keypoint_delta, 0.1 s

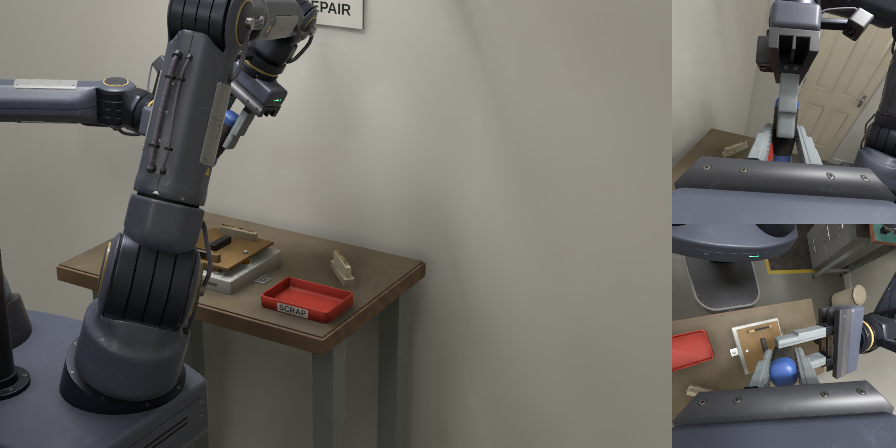R -181 520 1713, -49 87 9, -69 -45 57, 30. L -188 530 1717, 83 12 -55, -52 -21 -83, 33. Base. Camera 769, 0 37 93, 100 0 0

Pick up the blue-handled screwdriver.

R500500501478486517520513483 L500500500518507526484494472 B500500500
